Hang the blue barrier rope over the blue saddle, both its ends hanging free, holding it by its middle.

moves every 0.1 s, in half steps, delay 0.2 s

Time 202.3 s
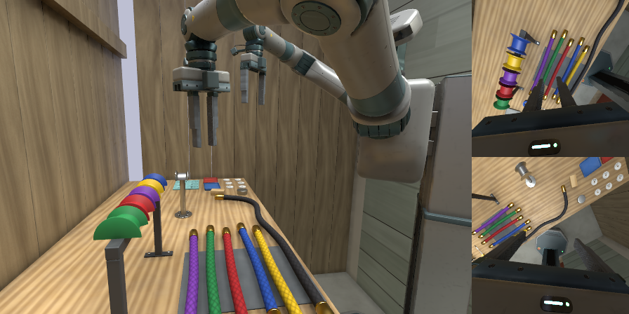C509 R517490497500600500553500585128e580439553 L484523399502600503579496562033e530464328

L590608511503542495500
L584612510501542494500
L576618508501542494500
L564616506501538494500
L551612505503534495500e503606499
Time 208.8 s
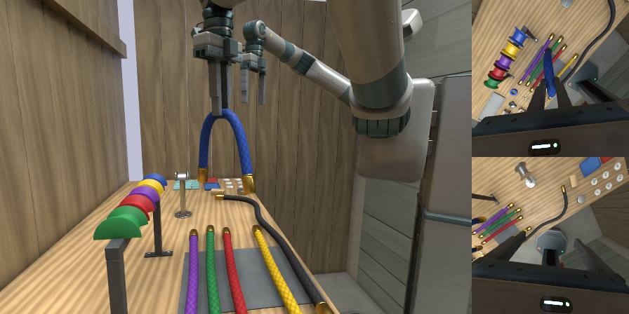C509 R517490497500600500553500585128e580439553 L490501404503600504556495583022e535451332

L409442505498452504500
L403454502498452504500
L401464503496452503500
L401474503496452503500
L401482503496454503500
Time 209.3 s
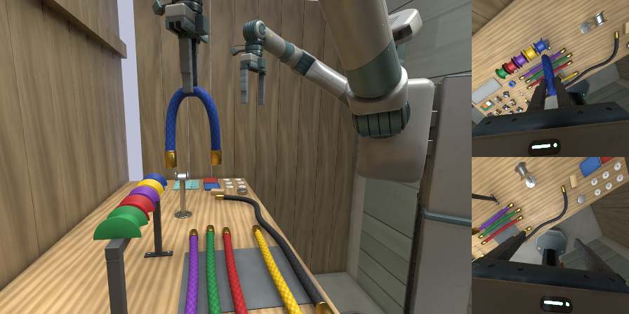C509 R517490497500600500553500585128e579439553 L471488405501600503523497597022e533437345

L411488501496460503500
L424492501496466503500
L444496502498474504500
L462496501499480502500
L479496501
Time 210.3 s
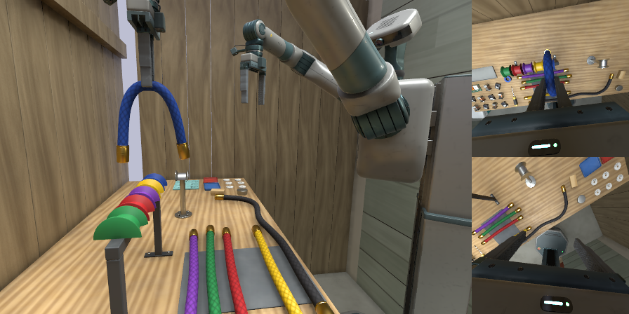C509 R517490497500600500553500585128e580439553 L447486406500600500486500599022e521432366

hold
hold
hold
hold
hold
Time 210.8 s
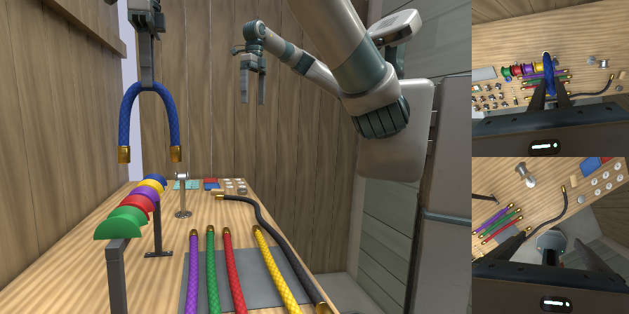C509 R517490497500600500553500585128e580439553 L447486406500600500486500599022e522432366

hold
hold
hold
hold
hold
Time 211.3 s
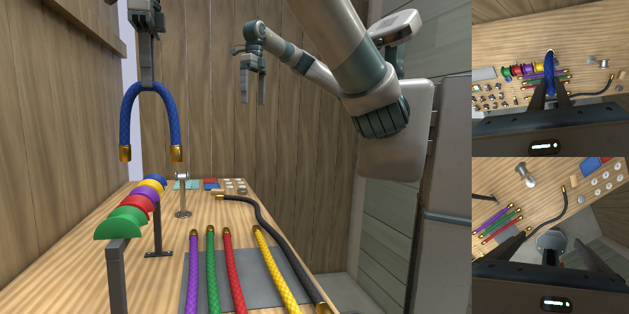C509 R517490497500600500553500585128e580439553 L447486406500600500486500599022e522432366

L504512502
L504532502
L504562500
L503584499
L503600499
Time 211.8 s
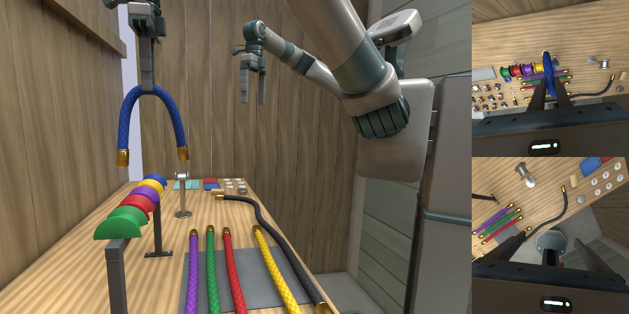C509 R517490497500600500553500585128e580439553 L447489406500600500486500599022e521432365

L503610499
L504612500
L504614500
L504612500
L504608502
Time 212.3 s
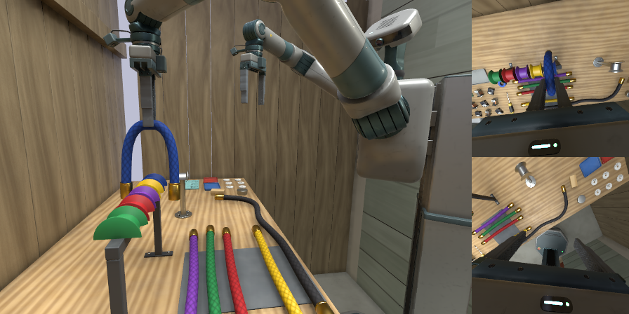C509 R517490497500600500553500585128e580439553 L446512405500600499486500599022e519440359

L504592502
L504574502
L504554500
L504542500
L504532500
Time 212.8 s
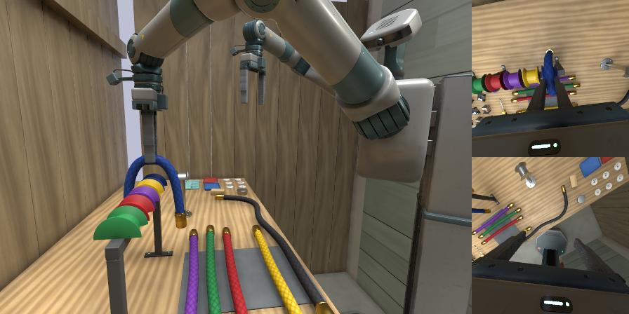C509 R517490497500600500553500585128e580439553 L446534406500600500486500599022e515448356

L504526502
L504516502
hold
hold
hold
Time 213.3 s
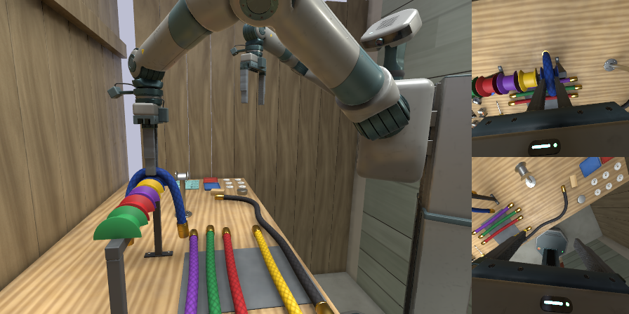C509 R517490497500600500553500585128e580439553 L446541406500600500486500599022e513451356

hold
L503494499500500500540
L502496501500500500540
L504498502500500500540
L504500500500500500540
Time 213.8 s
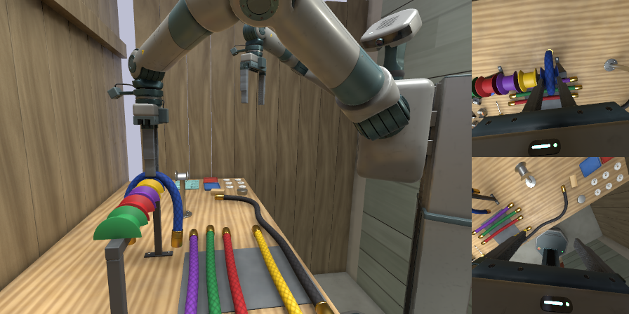C509 R517490497500600500553500585128e580439553 L446541405500600500486500599049e513451356

L504498500500500500540
L503498499500500500526
hold
hold
hold
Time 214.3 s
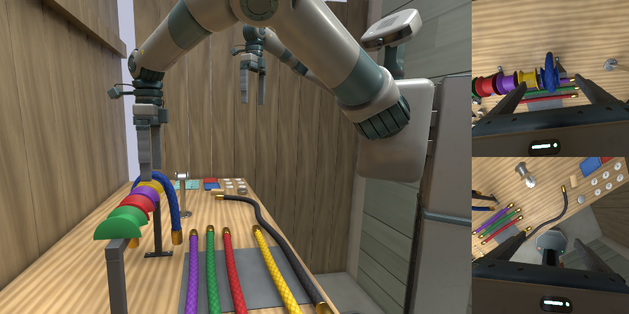C509 R517490497500600500553500585128e580439553 L446541405500600500486500599128e513451355

L504486502
L504468502
L504438502
L504410500
L504392500
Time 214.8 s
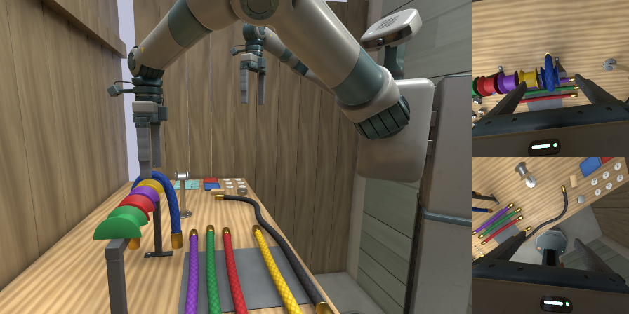C509 R517490497500600500553500585128e580439553 L446538406500600500486500599128e513450356

L504388500
L504402502
L504424502
L504452502
hold
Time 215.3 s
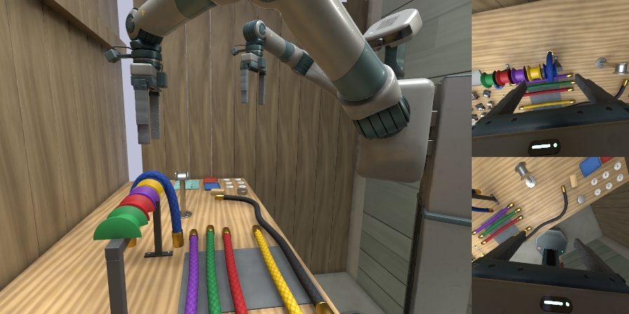C509 R517490497500600500553500585128e580439553 L446517406500600500486500599128e517444357

hold
L504496500
hold
hold
hold
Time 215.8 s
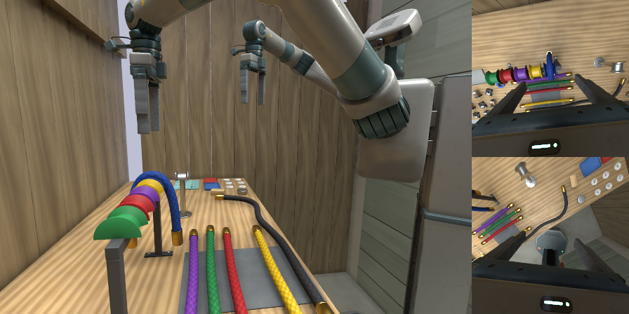C509 R517490497500600500553500585128e580439553 L446513406500600500486500599128e518442358

hold
hold
hold
hold
hold
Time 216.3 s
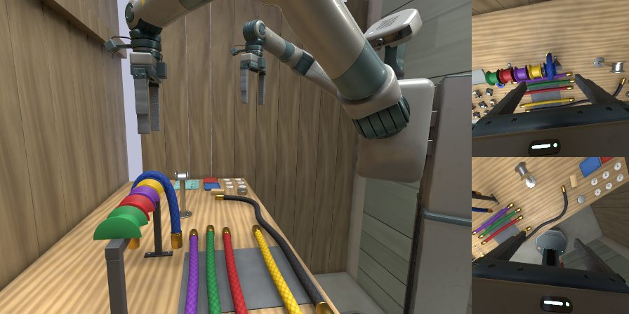C509 R517490497500600500553500585128e580439553 L447513406500600500486500599128e518441358

hold
hold
hold
hold
hold
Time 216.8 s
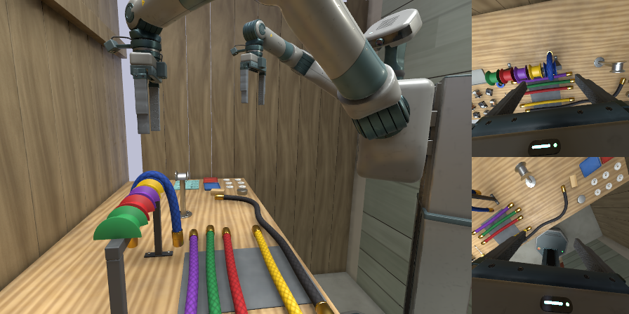C509 R517490497500600500553500585128e580439553 L447513406500600500486500599128e518441358

hold
hold
hold
hold
hold
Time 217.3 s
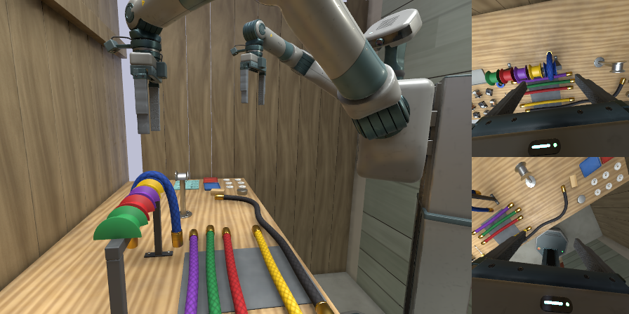C509 R517490497500600500553500585128e580439553 L447513406500600500486500599128e518441358

hold
hold
hold
hold
hold
hold
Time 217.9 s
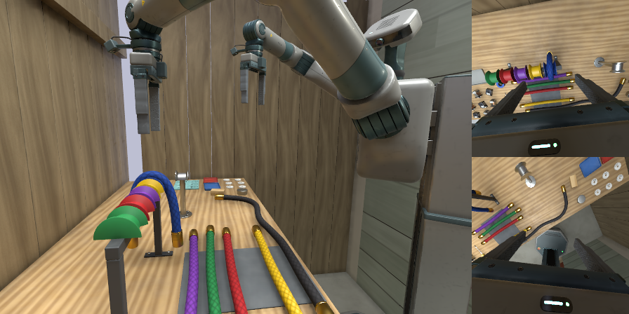C509 R517490497500600500553500585128e580439553 L447513406500600500486500599128e518441358

hold
hold
hold
hold
hold
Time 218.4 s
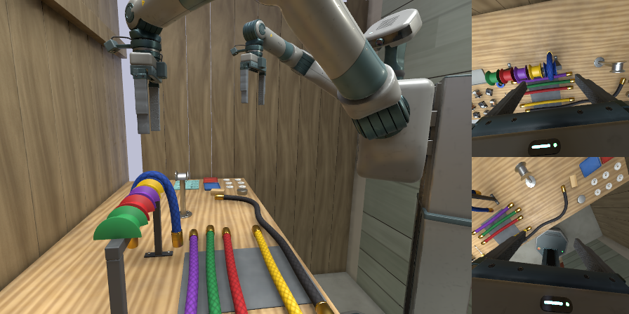C509 R517490497500600500553500585128e580439553 L447513406500600500486500599128e518441358

done
